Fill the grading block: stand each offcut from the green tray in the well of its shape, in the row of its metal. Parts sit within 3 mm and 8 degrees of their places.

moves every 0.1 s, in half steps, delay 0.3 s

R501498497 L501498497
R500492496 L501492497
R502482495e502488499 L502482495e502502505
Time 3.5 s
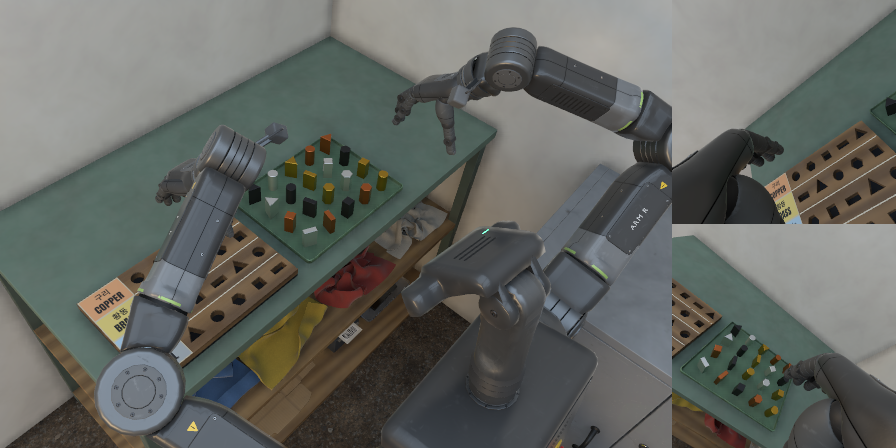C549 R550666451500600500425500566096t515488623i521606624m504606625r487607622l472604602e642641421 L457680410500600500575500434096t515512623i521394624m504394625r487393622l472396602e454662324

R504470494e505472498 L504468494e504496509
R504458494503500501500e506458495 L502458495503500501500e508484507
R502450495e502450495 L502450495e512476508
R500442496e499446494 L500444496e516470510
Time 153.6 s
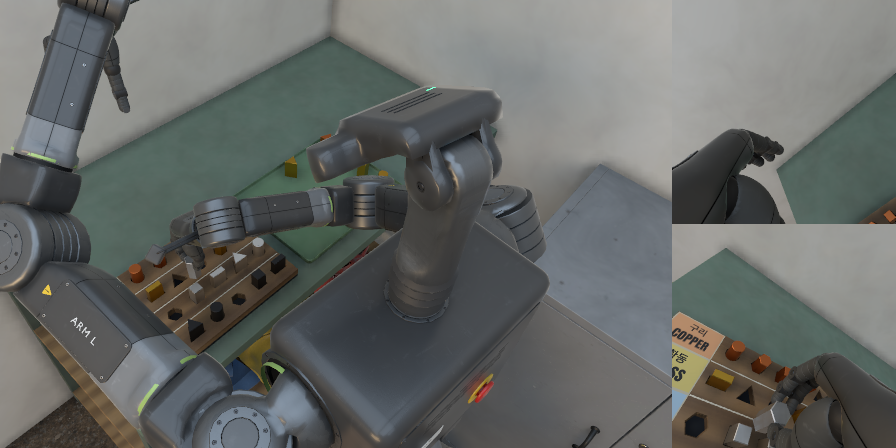C549 R444718408500600500438500578016t515532623i525564625m506562624r490543556l478542551e524692429 L421634430500600500569500428096t515512623i521394624m504394625r487393622l472396602e423633351

R488506474
R497502488
R501500497500500500500
hold
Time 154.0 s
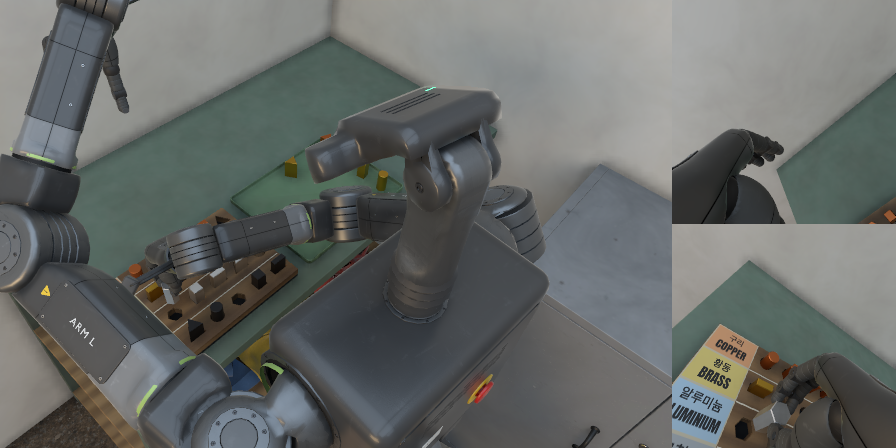C549 R439719399500600500436500577016t515532623i525564625m506562624r490543556l478542551e518692424 L421634430500600500569500428096t515512623i521394624m504394625r487393622l472396602e423633351

hold
Rt502516495i497488496
hold
R504498500
R505498502
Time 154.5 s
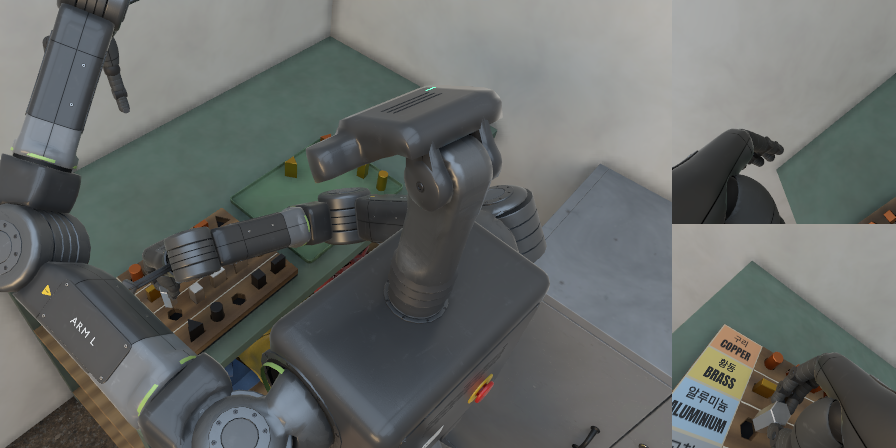C549 R438720398500600500436500577016t515532623i525564625m506562624r490543556l478542551e517693423 L421634430500600500569500428096t515512623i521394624m504394625r487393622l472396602e423633351

hold
hold
hold
R502516499500512500500
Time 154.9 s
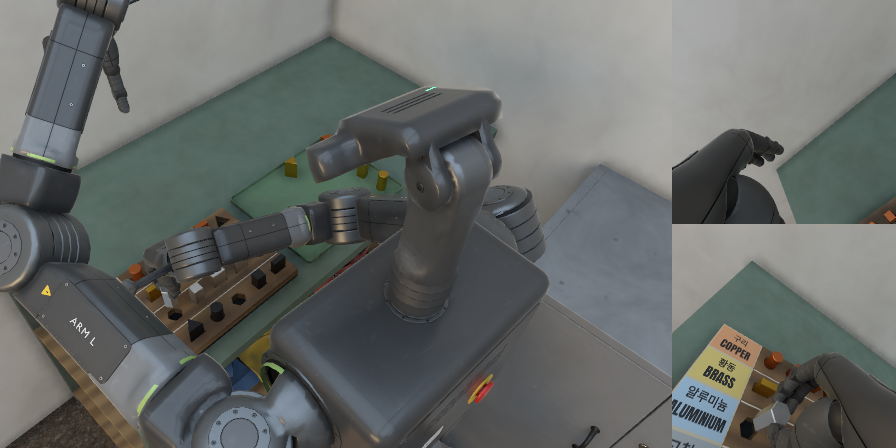C549 R438720398500600500436500577016t515532623i524564625m505562624r490543556l478542551e518693423 L421634430500600500569500428096t515512623i521394624m504394625r487393622l472396602e423633351

R504536498502524499500
R504542498502518499500
R502536499
R503530501500502500500
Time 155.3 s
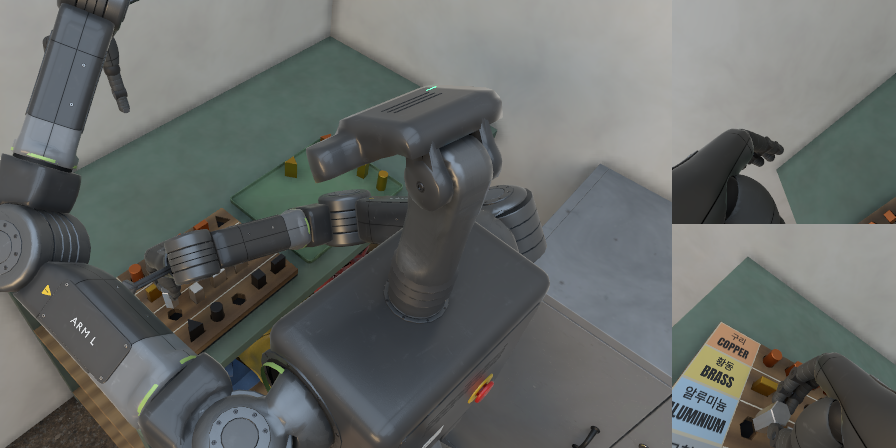C549 R439724399500600500442500582016t515532623i524564625m505562624r490543556l478542551e517694421 L421634430500600500569500428096t515512623i521394624m504394625r487393622l472396602e423633351

R504524498
R504520498
R502516499
R502510499
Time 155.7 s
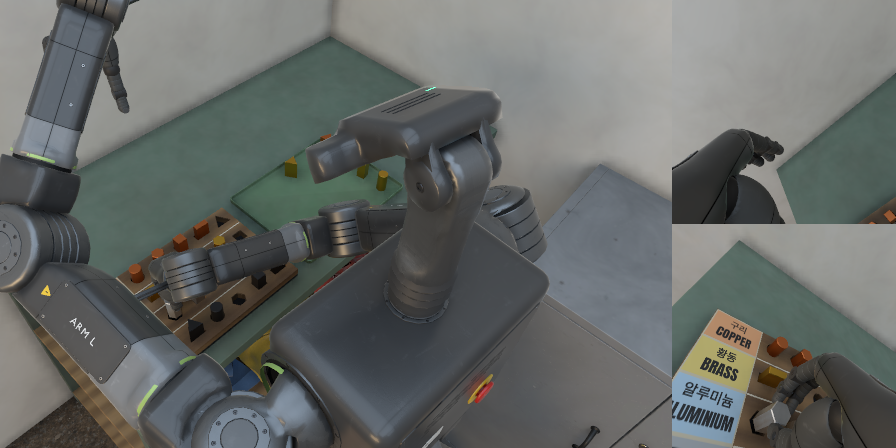C549 R439730399501600500445500584016t515532623i524564625m505562624r490543556l478542551e518697419 L421634430500600500569500428096t515512623i521394624m504394625r487393622l472396602e423633351

R502504499
hold
hold
hold
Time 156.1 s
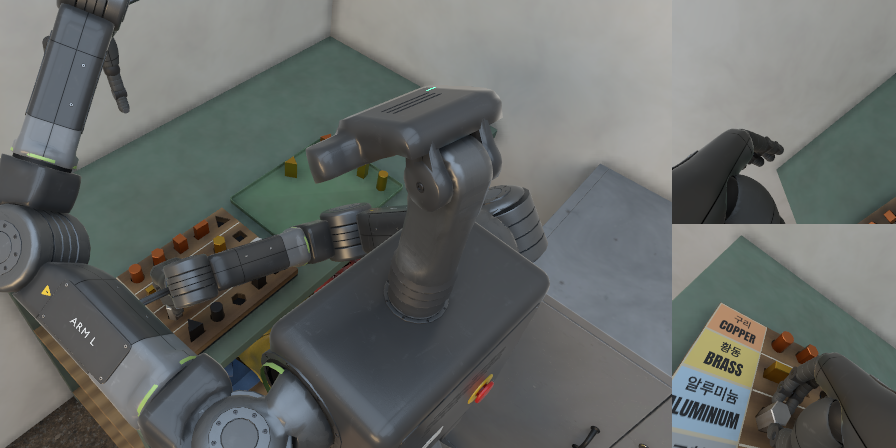C549 R439734398501600500445500584016t515532623i524564625m505562624r490543556l478542551e519698418 L421634430500600500569500428096t515512623i521394624m504394625r487393622l472396602e423633351

R502500499t501508498i499494498m500497499
Rt500499500i500499500m500499500
Ri500501500m500501500
R503498501t500499500i500502500m500502500
R503496501t500499500i500503500m500503500
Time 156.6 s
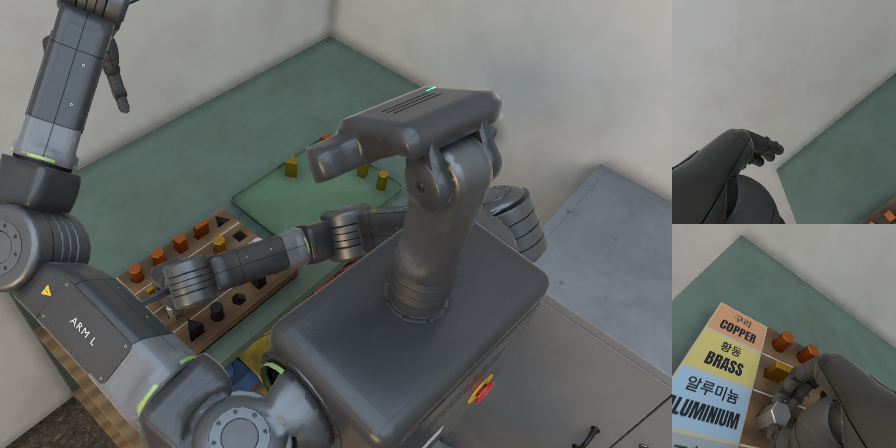C549 R439734398500600500445500584017t515531624i524564625m505562624r490543556l478542551e519698418 L421634430500600500569500428096t515512623i521394624m504394625r487393622l472396602e423633351

R502490499t500498500i500503500m500503500
R502478499t500494500i500505500m500506501r500500503l501498502
R502464504t500494500m501506501r500499504l500499503e492484512
R504456523r500498507l501498506e497478523
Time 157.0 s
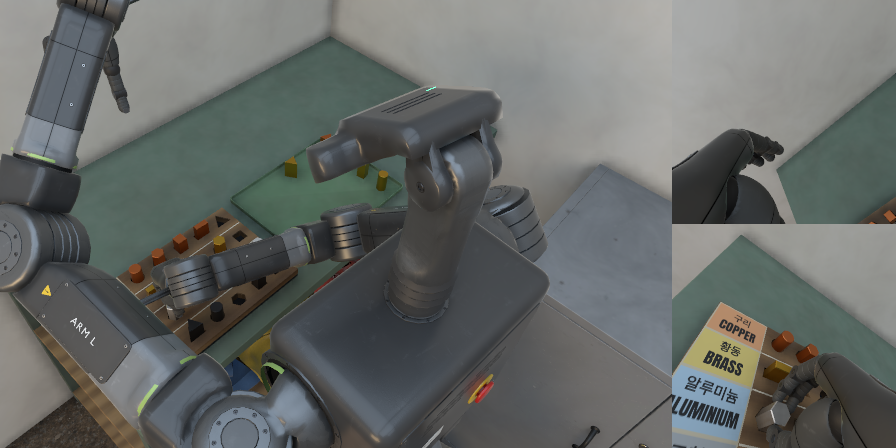C549 R439734399501600500445500584021t515529624i524567625m505564624r490543556l478542551e519698418 L421634430500600500569500428096t515512623i521394624m504394625r487393622l472396602e423633351

R507456549500502500500t500497500l500500504e509478533
R511468578500504500500m500501500r500500503l500500502e523482542
R515486596500506500500r500500502l500500502e535486548
R518496608500506500500r500500502e541486547
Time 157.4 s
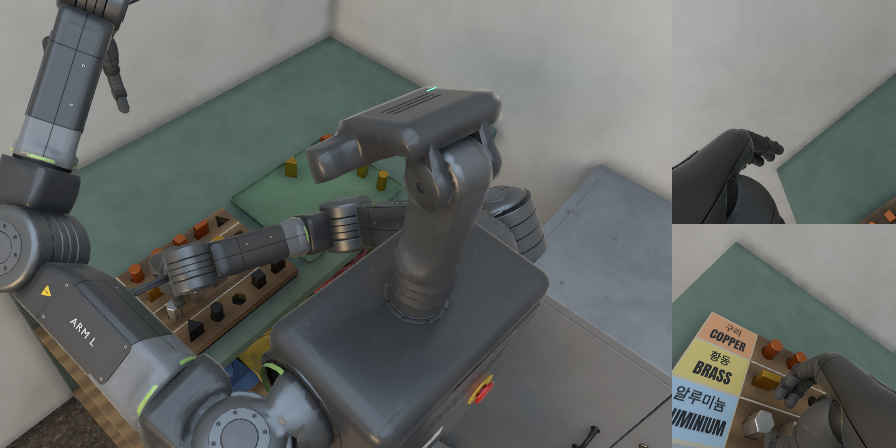C549 R439725404500600500445500584033t514523624i524571625m506571625r490541562l478540556e519695423 L421634430500600500569500428096t515512623i521394624m504394625r487393622l472396602e423633351

R520496607500506500500e541486543
R523496608501508502500r500500502l501500501e544486539
R527498602501508502500e543488536
R531498602500510500500e544488535
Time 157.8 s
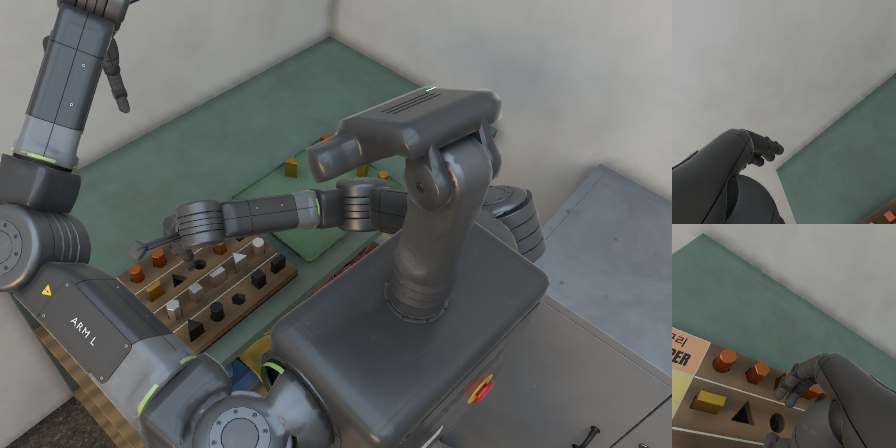C549 R441724423501600500448500586034t514522624i524571625m506571625r490541565l478540558e525692430 L421634430500600500569500428096t515512623i521394624m504394625r487393622l472396602e423633351

R537498602500510500500l500499501e543488533
R541498600501512502500e544488529
R546498598500514500500e545488526
R553498592500516500500e546488523
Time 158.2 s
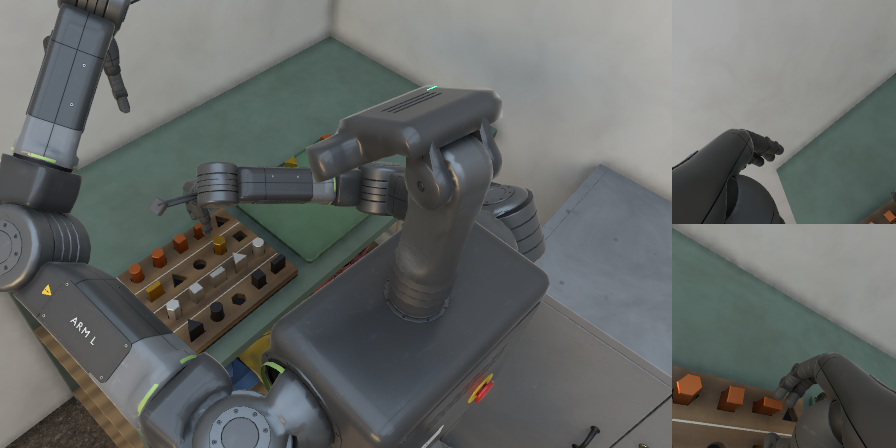C549 R447724445500600500454500589034t514522624i524571625m506571625r490541566l479540559e534689438 L421634430500600500569500428096t515512623i521394624m504394625r487393622l472396602e423633351

R558498588500516500500e545488521
R563498586502518499500e546490519
R567496584502520499500e545490517
R571498580500524500500e544490515
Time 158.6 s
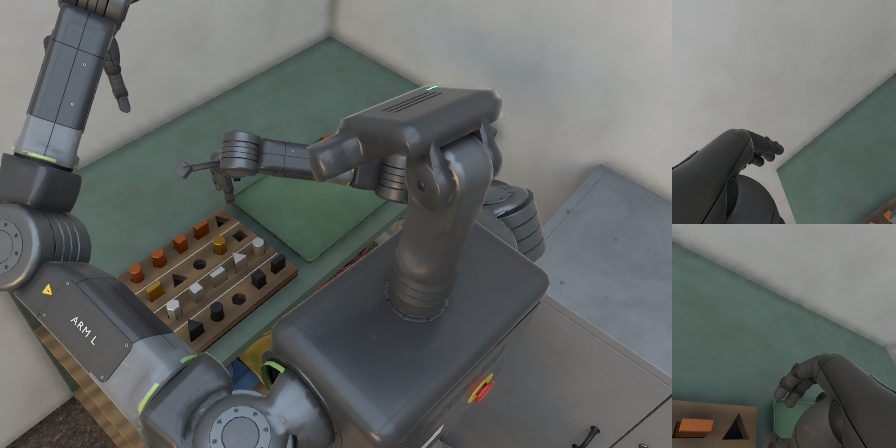C549 R457724466500600500464500593034t514522624i524571625m506571625r490541566l478539560e544687444 L421634430500600500569500428096t515512623i521394624m504394625r487393622l472396602e423633351

R572498577501526502500
R576502575502530499500
R574506572502534499500
R563512557500536500500
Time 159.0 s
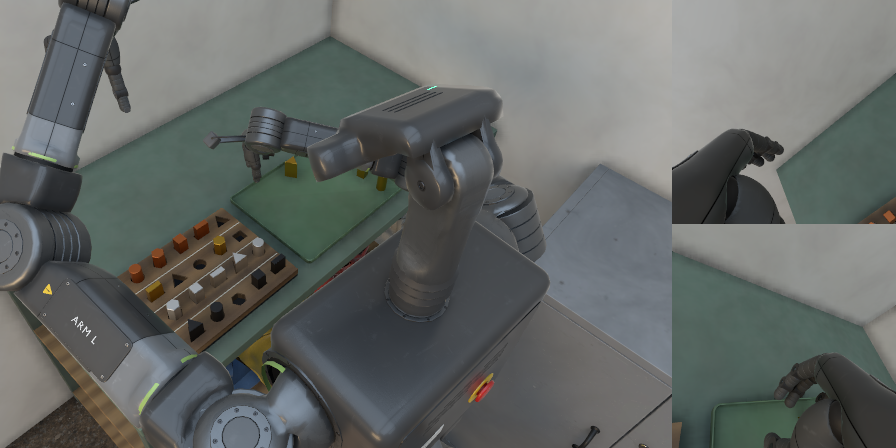C549 R473724486500600500481500598034t514522624i524571625m506571625r490541566l478539560e556684449 L421634430500600500569500428096t515512623i521394624m504394625r487393622l472396602e423633351

R550516543500538500500
R531518525502532499500
R517514512502522499500
R508508503
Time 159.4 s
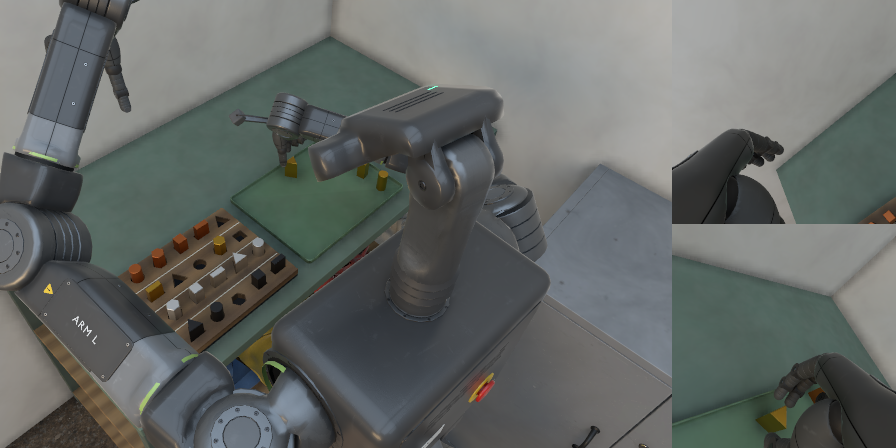C549 R486727500500600500507500600034t514522624i524572625m506571625r490541566l478539560e560684449 L421634430500600500569500428096t515512623i521394624m504394625r487393622l472396602e423633351

R502500499
hold
R499496498500500500500
hold
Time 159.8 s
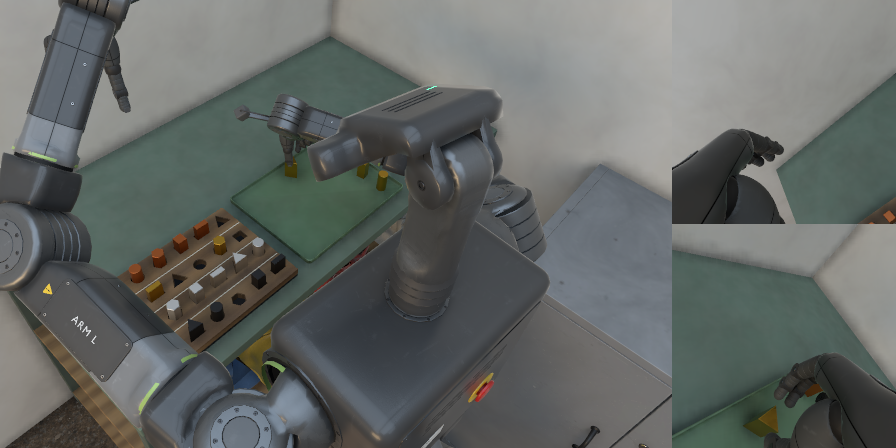C549 R489729502500600500517500599034t514522624i524572625m506571625r490541566l478539560e559685449 L421634430500600500569500428096t515512623i521394624m504394625r487393622l472396602e423633351

R500500496t501502500i500497500m500498500
R500512496500502500500t501507500i500492500m500492500
R498526496t500511500i500488500m500489500e495504498
R498526496t500510501i500495500m500495500
R501518497t500502501i500495500m500495500
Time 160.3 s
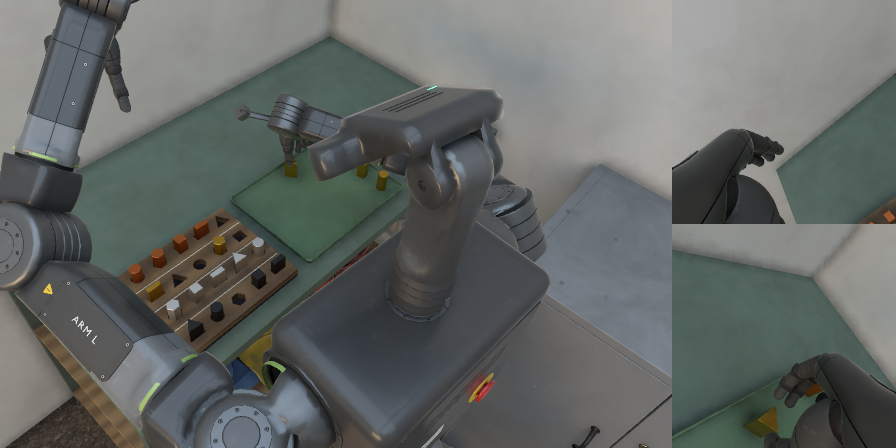C549 R489729502500600500517500598033t515522624i524571625m506571625r490541566l478539560e559685449 L421634430500600500569500428096t515512623i521394624m504394625r487393622l472396602e423633351

Rt500498500i500498500m500499500
R501502497t501507497i499493498m500495498r500500498l501500499
Rt502517494i498490497m500493497r500500497l501500497
Rt501513496i498493498m500495498
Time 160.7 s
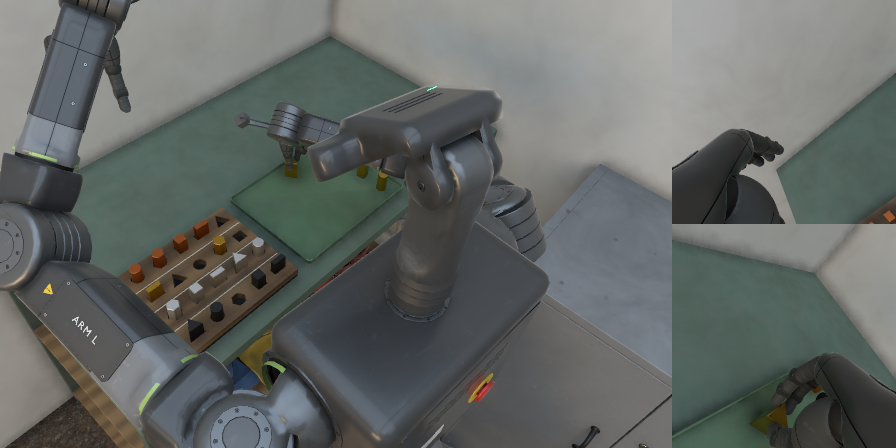C549 R489735502500600500518500598015t515532625i524562626m506562625r490541566l478539560e558686448 L421634430500600500569500428096t515512623i521394624m504394625r487393622l472396602e423633351

Ri498493497r500500497l501500497
Rm500495498r500500497l501501497
R499492498t501514496i499491497m500493497
R499486498r500500497l500500498
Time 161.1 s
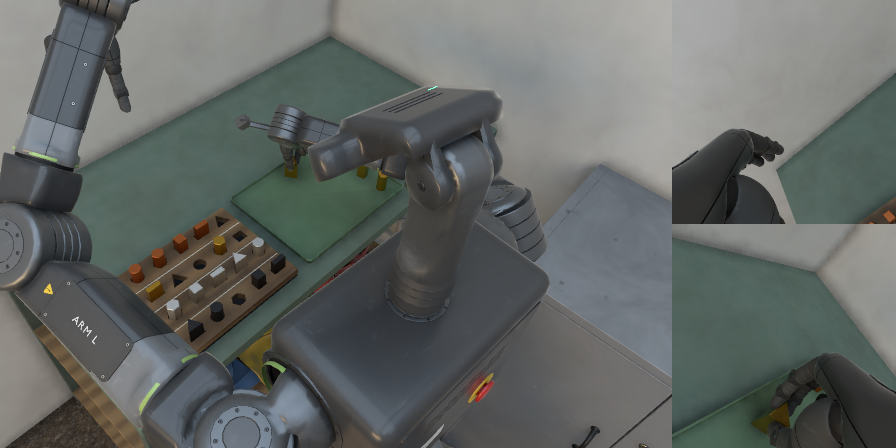C549 R489735502500600500518500598012t515533624i524559625m506559624r490540563l479539557e558687448 L421634430500600500569500428096t515512623i521394624m504394625r487393622l472396602e423633351

R498472496l500500498
R500456496r500501497l500500498
R496434491500490500500t502513496i498493498l500501498
R489420481500476500500t501512496m499494498r500501498
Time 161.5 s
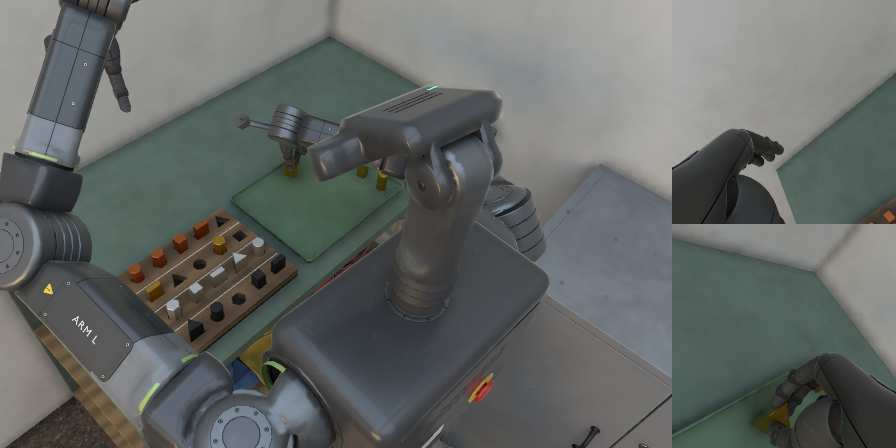C549 R489734502500600500518500598011t515533624i525559625m506559624r490540560l479539554e558686448 L421634430500600500569500428096t515512623i521394624m504394625r487393622l472396602e423633351

R474430457500466500500r500501498l500501499
R458456431500462500500i498492497l500501499
R448478414500460500500r500501499l500501499e495500498
R443492409500460500500t502510497i498493498r499501499e489504496
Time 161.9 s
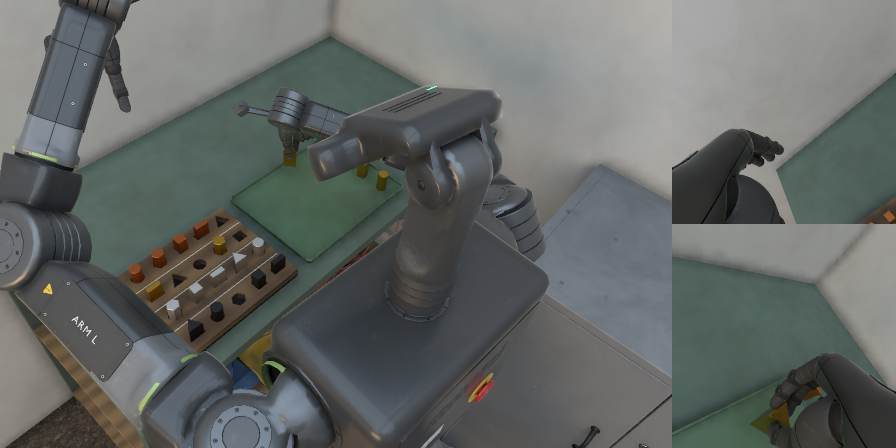C549 R487723500500600500510500599011t515533624i524559625m506559624r490541557l479540552e560683450 L421634430500600500569500428096t515512623i521394624m504394625r487393622l472396602e423633351

R444496411500460500500e485506496
R444498411500460500500i498494498m500496498e480510494
R444496411500462500500t501509497e474510492
R445496408498466501500e467510491
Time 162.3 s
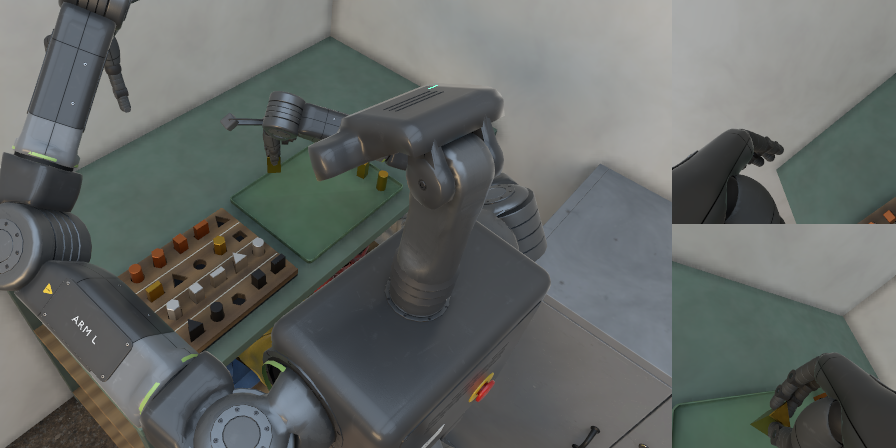C549 R476717482500600500478500598010t515533624i524559626m505559625r490542556l478542551e559683450 L421634430500600500569500428096t515512623i521394624m504394625r487393622l472396602e423633351

R445496408498468501500t500509498e462510489
R444496411500470500500t500510497e457508487
R444496411500474500500t501511497e451508483
R443496409500478500500t501512497i499493498m501495499e445508481
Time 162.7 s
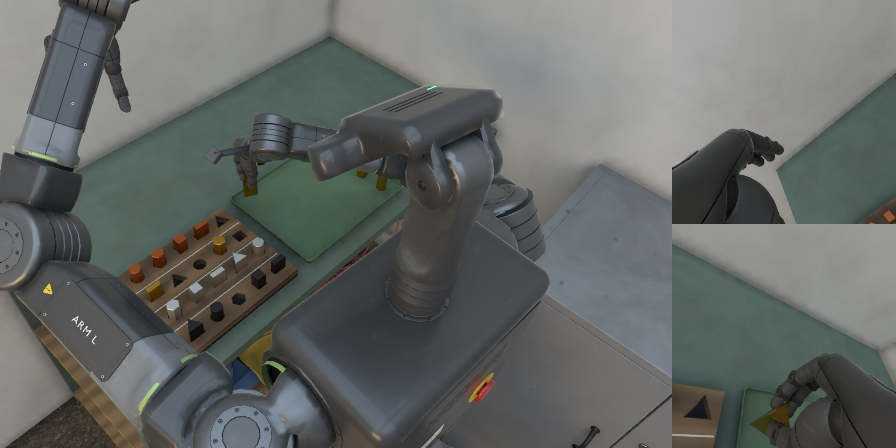C549 R465717463500600500453500588011t515533624i524559626m505558624r489543556l478542551e553685448 L421634430500600500569500428096t515512623i521394624m504394625r487393622l472396602e423633351

R443496409500480500500t501511497e442508478
R445496413501484502500t501510497e440506474
R447498412498486501500t500508498i498494498m500496498e440506470
R447502412498486501500t501506498i499495498m500497498e439506466
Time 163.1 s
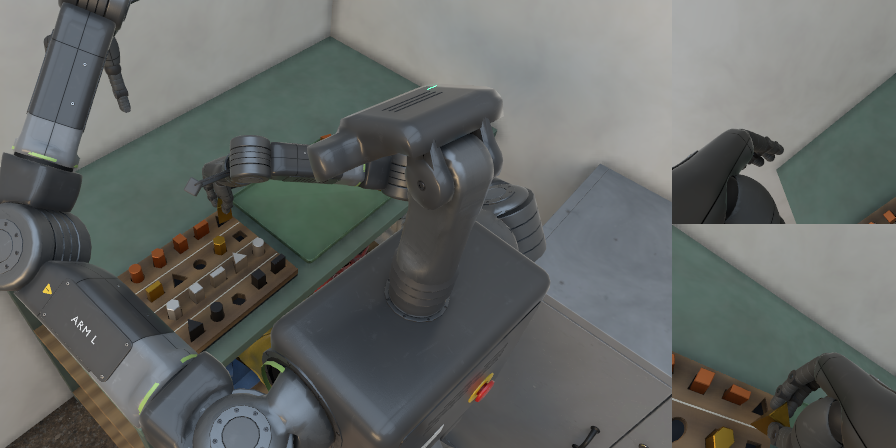C549 R454717446500600500439500579011t515533624i524559626m506559625r489543556l478542551e545687445 L421634430500600500569500428096t515512623i521394624m504394625r487393622l472396602e423633351

R455504424500488500500t501505499i499496499r500500501l500500501e446504468
R464506440501490502500t501504499i499497499m500498499r500500502l501500502
R475504459501492502500t501505499i499496499l501499502
R487506475
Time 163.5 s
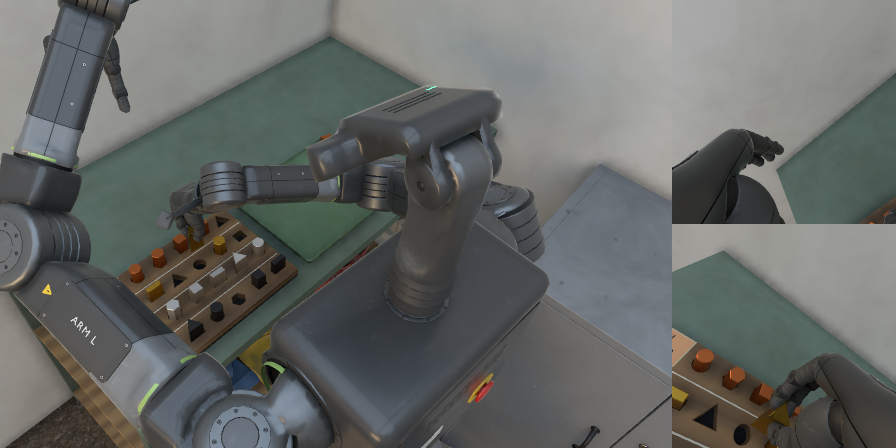C549 R441718426500600500429500571011t515532624i524559626m506559625r489543556l478542551e529688437 L421634430500600500569500428096t515512623i521394624m504394625r487393622l472396602e423633351

R495502489500498500500t500505499i499496499r500499501
hold
hold
Rt500504499i499497499r500500501l500500501
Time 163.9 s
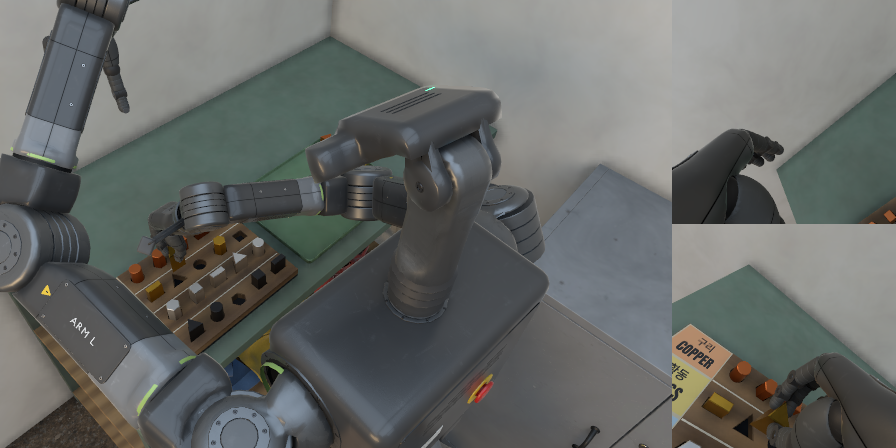C549 R436720418500600500426500567012t515532624i525559626m506559625r490542558l478541553e526689433 L421634430500600500569500428096t515512623i521394624m504394625r487393622l472396602e423633351

R502500499t500503499m500499500r500500502l500500502
R503516501i499498499
R502534504500498500500r500500502
R501540502l501499501
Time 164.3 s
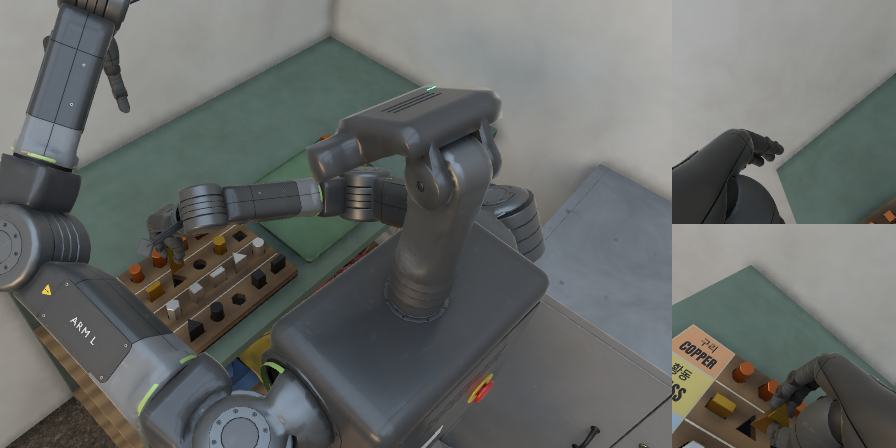C549 R436720418500600500426500567012t515532624i524559626m506559625r490542559l478541553e526689434 L421634430500600500569500428096t515512623i521394624m504394625r487393622l472396602e423633351

R502538499t501504499i499497499m500498499
R502530499t501505499i499496499m500497499r500500499l501500500
R502522499t501506499r500500498l500501499
R502516499l500501498
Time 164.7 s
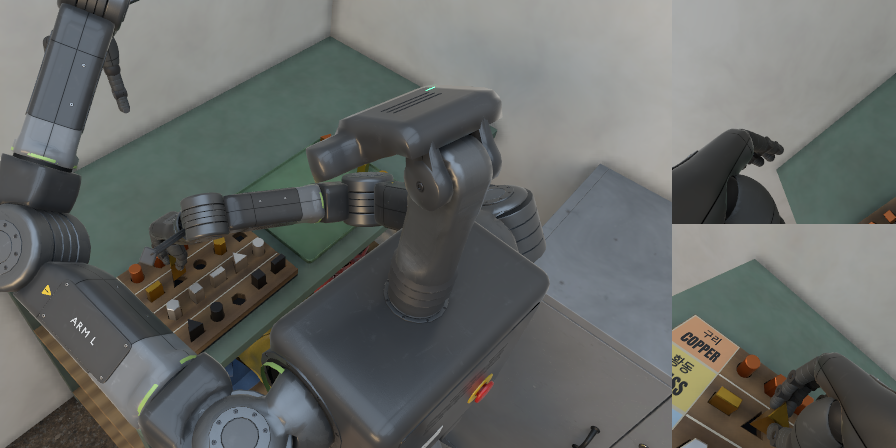C549 R436727419500600500425500566012t515532624i524559626m506559625r490541561l478540555e527691433 L421634430500600500569500428096t515512623i521394624m504394625r487393622l472396602e423633351

R501516497r500500498
R502510499t500504499i499497499m500498499r500500499
R502504499t500503499m500499499r500500501l501500501
Rt500502499i499498499
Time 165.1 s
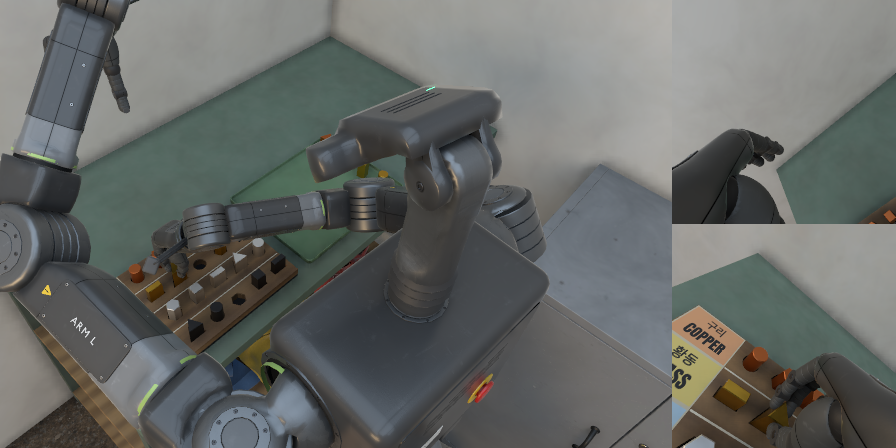C549 R436732419500600500425500566012t515532625i524559626m506559625r490541560l478541554e528694431 L421634430500600500569500428096t515512623i521394624m504394625r487393622l472396602e423633351

Rt500502499r500500502l501499502
Rt500503499r500499502l500499502
Rt500506498i499496499m500497499r500500501l500500501
R502498499r500500499l500500499
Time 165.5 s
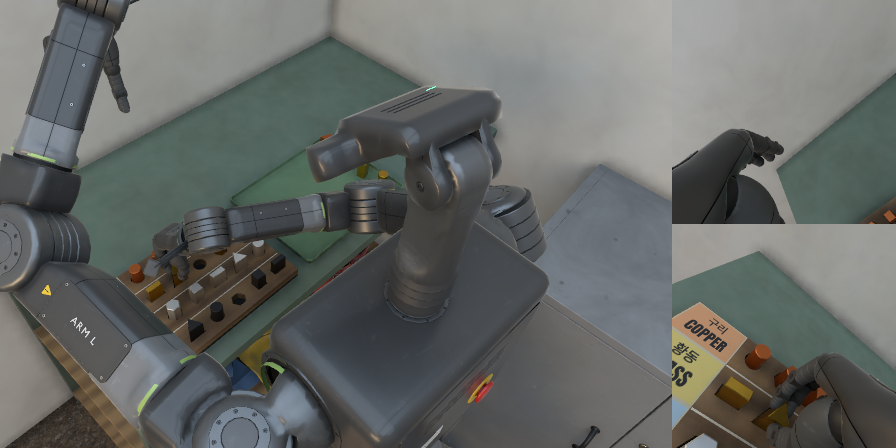C549 R436734419500600500425500566013t515531624i524559626m506559625r490541560l479541555e529695431 L421634430500600500569500428096t515512623i521394624m504394625r487393622l472396602e423633351

Rt500502500i500499500m500499500l500500499
R502500499t500499500i500501500m500501500
Rt500498500i500502500m500502500
Rt500497500i500502500m500502500
